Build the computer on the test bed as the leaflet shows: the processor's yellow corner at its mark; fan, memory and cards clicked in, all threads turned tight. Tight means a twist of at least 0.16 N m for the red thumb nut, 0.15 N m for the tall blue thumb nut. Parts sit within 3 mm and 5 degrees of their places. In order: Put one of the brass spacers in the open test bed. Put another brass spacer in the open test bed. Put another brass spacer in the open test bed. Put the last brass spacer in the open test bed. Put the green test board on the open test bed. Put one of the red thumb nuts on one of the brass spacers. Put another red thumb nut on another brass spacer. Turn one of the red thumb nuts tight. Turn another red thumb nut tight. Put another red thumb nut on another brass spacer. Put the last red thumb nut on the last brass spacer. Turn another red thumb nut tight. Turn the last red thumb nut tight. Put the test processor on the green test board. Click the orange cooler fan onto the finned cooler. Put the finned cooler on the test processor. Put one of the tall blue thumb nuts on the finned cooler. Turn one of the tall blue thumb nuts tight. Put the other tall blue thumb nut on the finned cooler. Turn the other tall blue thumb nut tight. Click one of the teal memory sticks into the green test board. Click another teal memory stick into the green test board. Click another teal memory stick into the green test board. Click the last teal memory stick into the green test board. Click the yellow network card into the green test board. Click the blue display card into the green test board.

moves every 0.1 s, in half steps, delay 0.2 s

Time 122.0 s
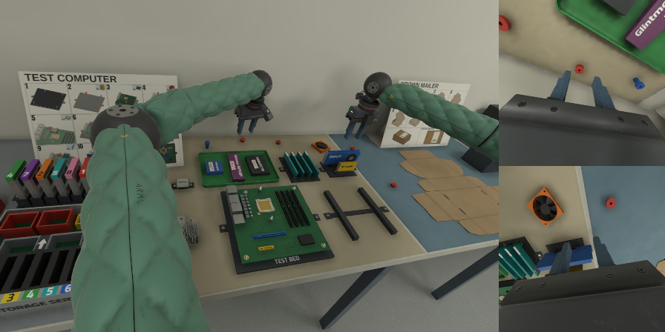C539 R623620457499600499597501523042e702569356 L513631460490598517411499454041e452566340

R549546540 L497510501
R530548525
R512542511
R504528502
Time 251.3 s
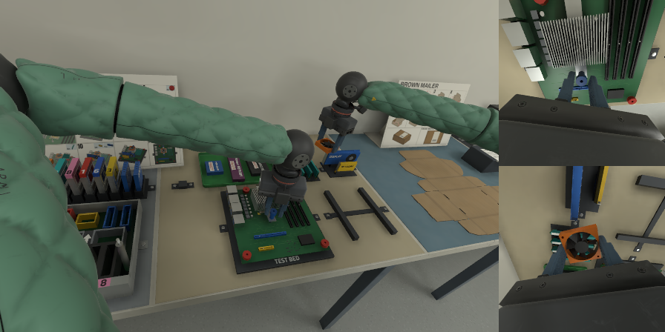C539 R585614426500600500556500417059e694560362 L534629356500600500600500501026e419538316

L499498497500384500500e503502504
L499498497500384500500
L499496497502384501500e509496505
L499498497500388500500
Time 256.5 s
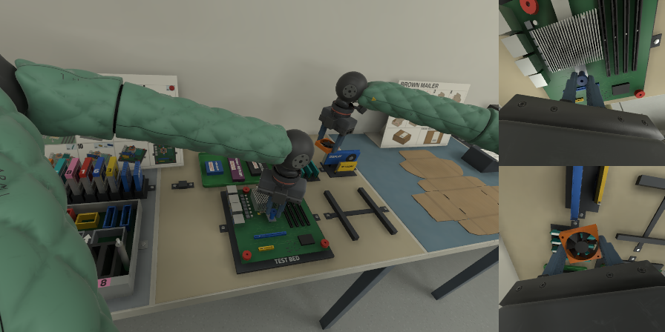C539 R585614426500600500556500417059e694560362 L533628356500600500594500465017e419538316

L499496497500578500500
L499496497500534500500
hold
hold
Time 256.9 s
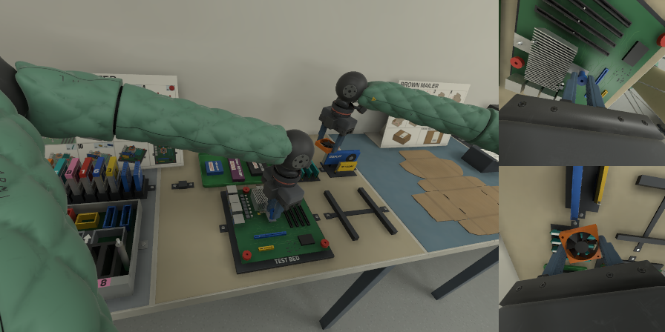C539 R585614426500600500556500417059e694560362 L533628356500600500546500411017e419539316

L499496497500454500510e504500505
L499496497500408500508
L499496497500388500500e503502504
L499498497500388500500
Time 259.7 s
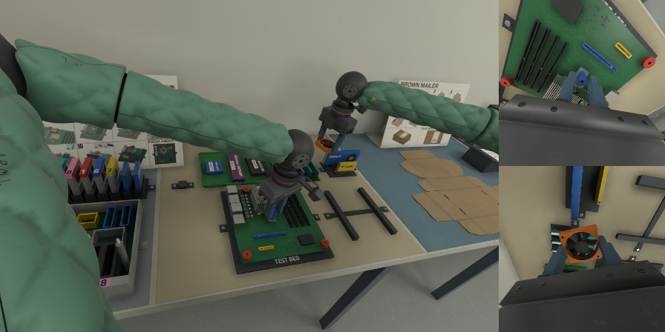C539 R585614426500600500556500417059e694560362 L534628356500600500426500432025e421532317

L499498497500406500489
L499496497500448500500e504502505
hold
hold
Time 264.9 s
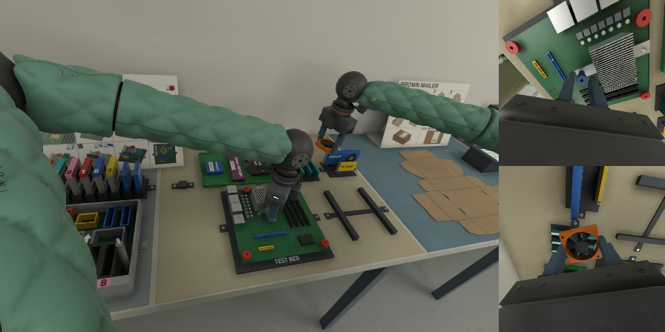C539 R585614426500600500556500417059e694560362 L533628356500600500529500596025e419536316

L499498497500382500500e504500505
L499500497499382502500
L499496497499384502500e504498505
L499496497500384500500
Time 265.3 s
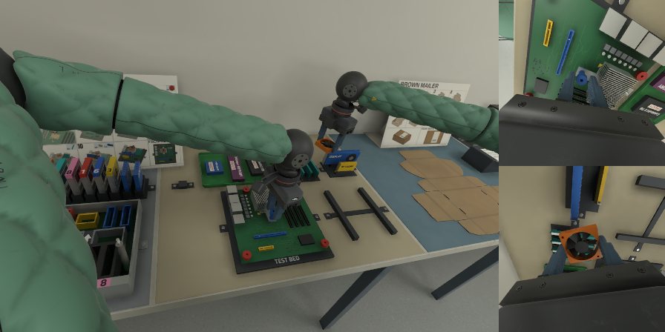C539 R585614426500600500556500417059e694559362 L534628356501600500448500586025e420535316

L499496497500382500500e507496504
L499498497500382500500
L498496499502392501484
L499498497500428500500
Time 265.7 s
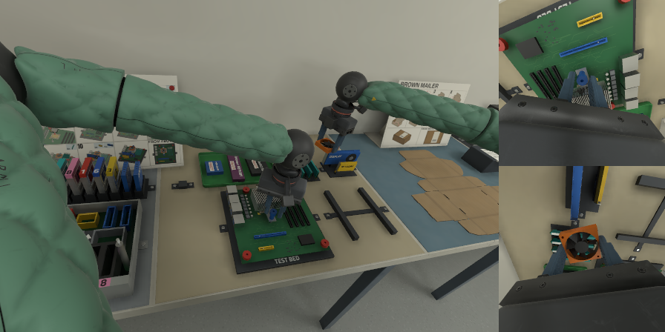C539 R585614426500600500556500417059e694560362 L533628356500600500402500519025e421534317

hold
hold
L499498497501508498500e501504503
L499498497501546498500e503506504
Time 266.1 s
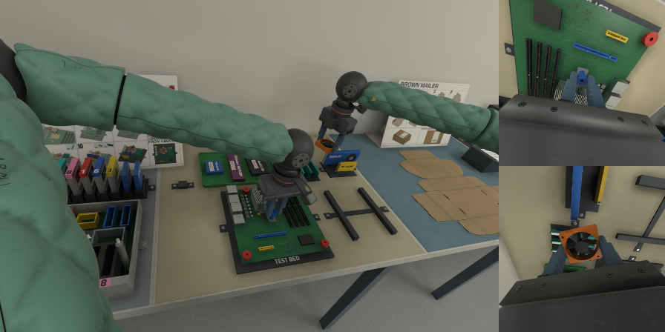C539 R585614426500600500556500417059e694560362 L533628356500600500405500468019e421533316

L499498497500588500500
L499498497500610500500e500516504
L499498497500614500500
L499498497500616500500e500514504
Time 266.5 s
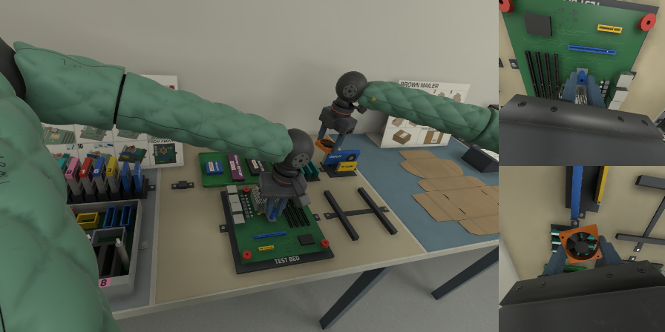C539 R585614426500600500556500417059e694560362 L533628356500600500400500498018e421533317

L499498497501614498500
L499498497500616500500e498514504
L499498497500614500500
L499498497500612500500e503510504
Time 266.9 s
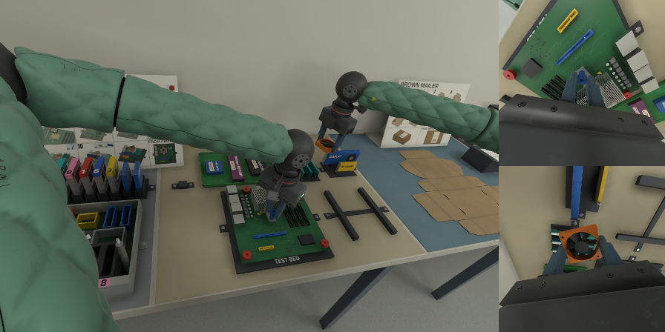C539 R585614426500600500556500417059e694559362 L533628356500600500431500572018e420535316

L499498497500600500500
L499498497500594500500
L499498497500588500500e500512504
L499498497500588500500
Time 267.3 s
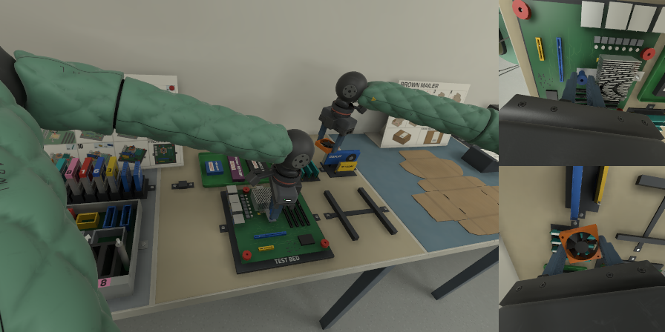C539 R585614426500600500556500417059e694560362 L533628356500600500501500600018e420536316

L499498497500586500500e504508505
L499498497500586500500
L499498497500586500500
L499498497500586500500e500514504
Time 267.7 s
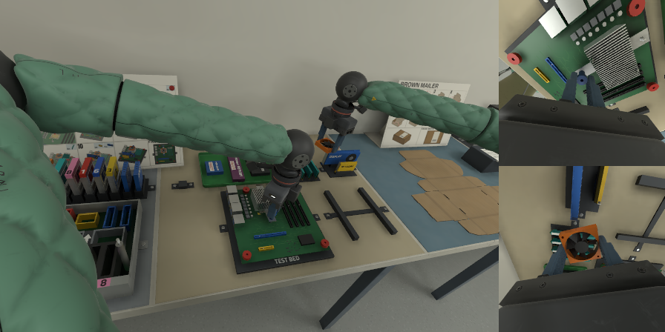C539 R585614426500600500556500417059e694560362 L533628356500600500559500581018e419537316

L499498497500586500500
L499498497500580500500e504508505
R499496497 L499498497500494500500
hold
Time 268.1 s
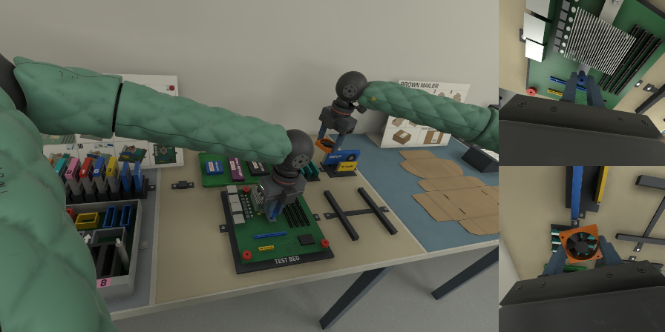C539 R585614426500600500556500417059e694559362 L533628356500600500595500532018e419538316

hold
hold
hold
L498498499500510500500
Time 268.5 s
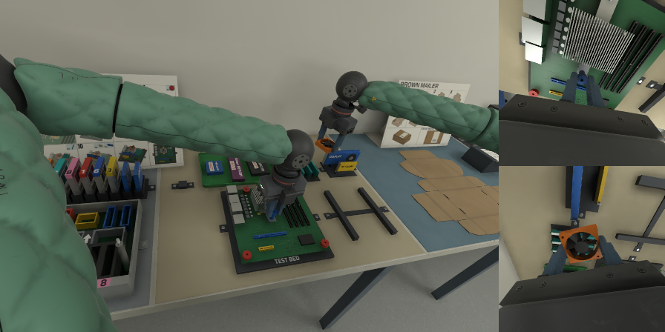C539 R585614426500600500556500417059e694560362 L533628356500600500594500534018e419538316

L498498499500522500500
L498498499500528500500
L499498497501526498500
L499498497500516500500e504500505
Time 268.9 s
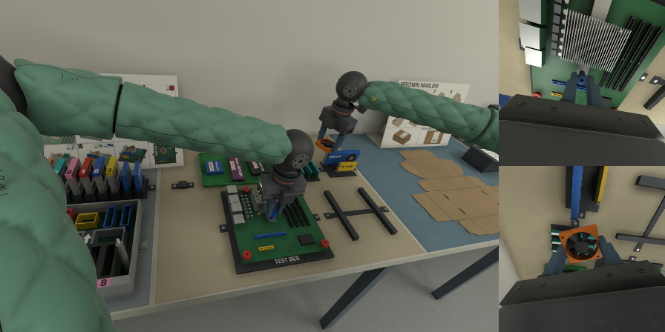C539 R585614426500600500556500417059e694560362 L533628356500600500597500524018e419538316

hold
hold
hold
L499498497500514500500
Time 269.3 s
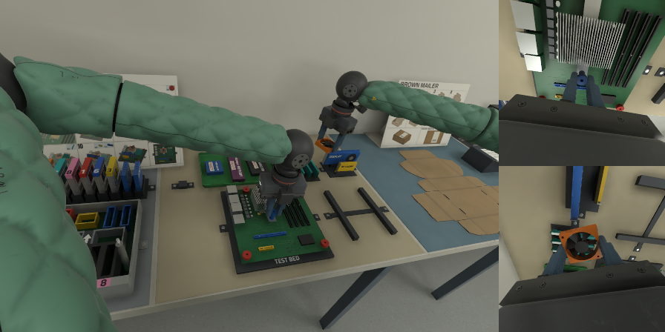C539 R585614426500600500556500417059e694559362 L533628356500600500599500515017e419537316

L499498497500526500500
L499498497500532500500
L499498497501532498500
L499498497501532498500
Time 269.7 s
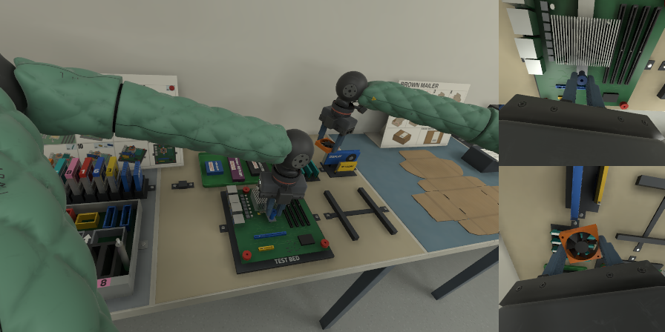C539 R585614426500600500556500417059e694559362 L533628356500600500600500504017e419538316

L498498499500530500500
L498498499500520500500
hold
hold
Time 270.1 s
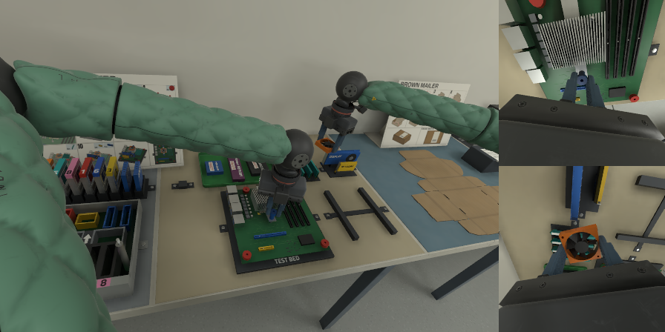C539 R585614426500600500556500417059e694559362 L533628356500600500599500484017e419539316

L498498499500502500510
L499498497500502500509
hold
hold
hold
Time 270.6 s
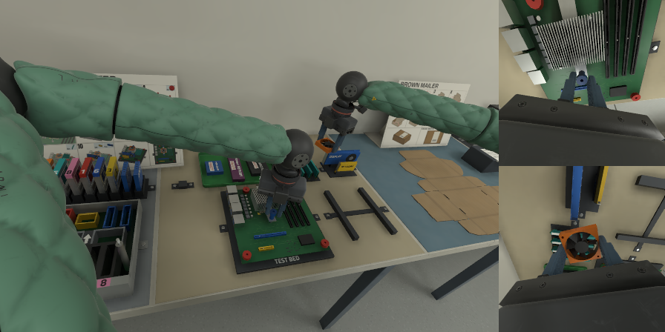C539 R585614426500600500556500417059e694559362 L533628356500600500598500482026e419539316

L497496496
L496494498
L498478499
L496458498e500478496
L486430497503494499500
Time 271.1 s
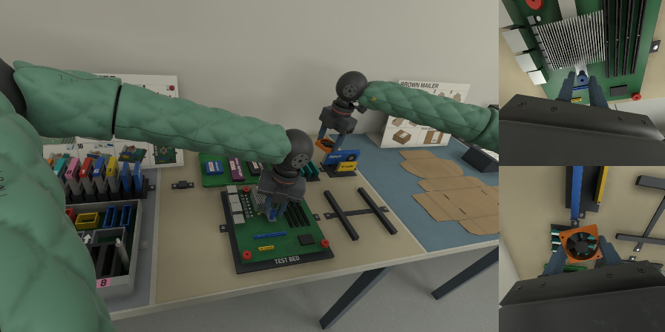C539 R585614426500600500556500417059e694559362 L533628356500600500598500482026e419539316

L470412497503484499500
L446414499500472500500
L423428500498462499513e451474440
L400442501500450500500e437478423
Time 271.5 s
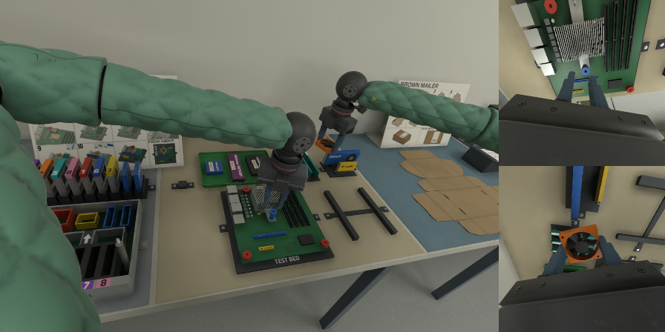C539 R585614426500600500556500417059e694559362 L530616356500600501599500487026e415532311

L382456501500442500500e433496417
L371472499499436502500e430506411
L368484502500436500500e436516412
L369492503500434500500e443520415
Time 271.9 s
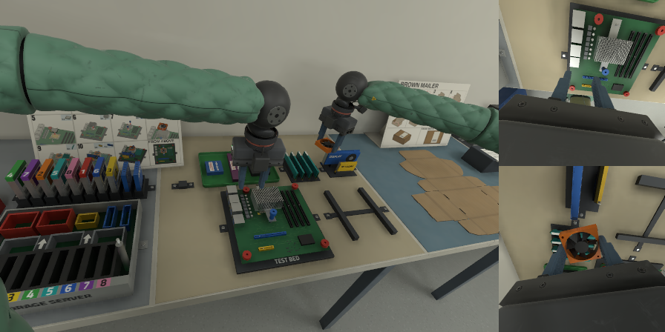C539 R585614426500600500556500417059e694559362 L511604356500600501598499520039e403527295

L372494502500436500500e450520419
L370498501499436502500e455520422
L370500501499436502500e459522424
L374498503500436500500e467522430
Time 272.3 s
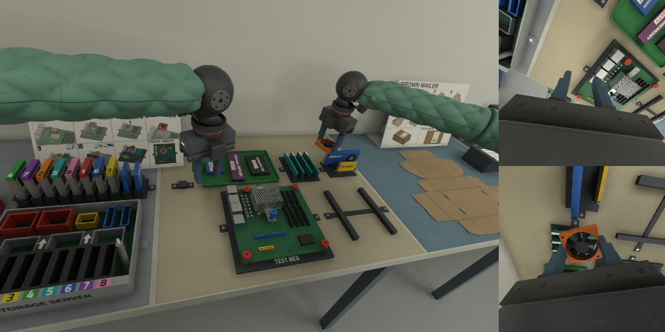C539 R585614426500600500556500417059e694559361 L484601357501600501578499562039e389529274

L372496502500434500500e470524432
L372496502499434502500e474524438
L372498502499434502500e479520446
L369498503499434502500e482522449
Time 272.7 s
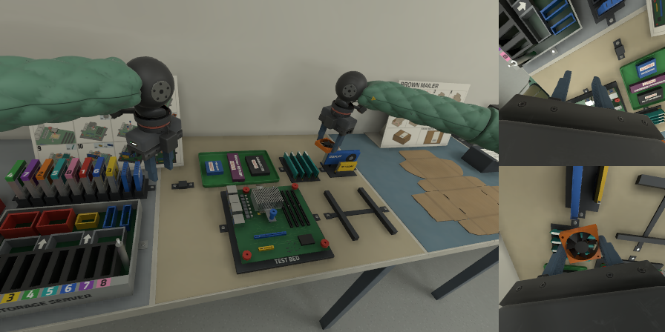C539 R584614425500600500556500417059e694560362 L457602357501600500541499591039e381534256

L372496502500436500500e487518457
L375496501501436503500e489518465
L372496502501434503500e493512471
L374498503499434502500e494510477
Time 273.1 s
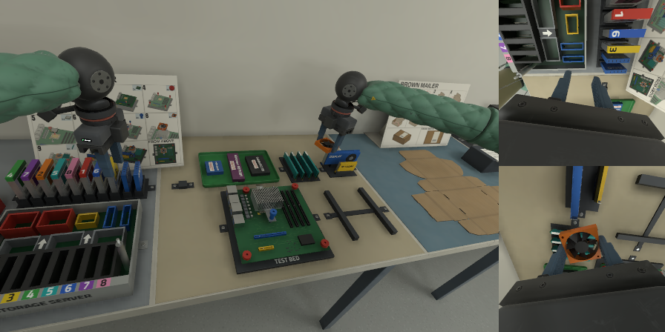C539 R584614425500600500556500417059e694559362 L430602358501600500496500600039e377538243

L374496503500436500500e497508485
L371494504499434502500
L372496502499434502500
L372496502501434503500
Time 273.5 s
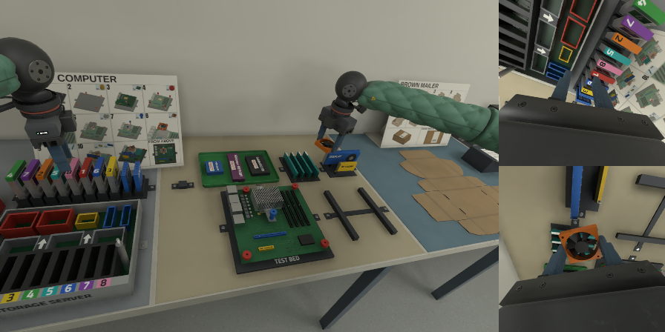C539 R584614425500600500556500417059e694560362 L404602358501600500451500587039e375541234

L372496502502434501500e501500507
L374496503502436501500e502498517
L376496502499436502500e504498527
L374496503499434502500e505498537
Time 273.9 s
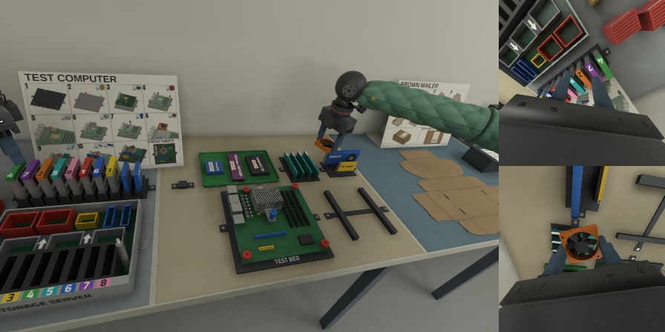C539 R584614425500600500556500417059e694560362 L376602358501600500416501554039e374543231

L373496505499434502500e508492545
L373494505501436503500e509492550
L376494504501436503500e511496556
L374496503501434503500e514496567
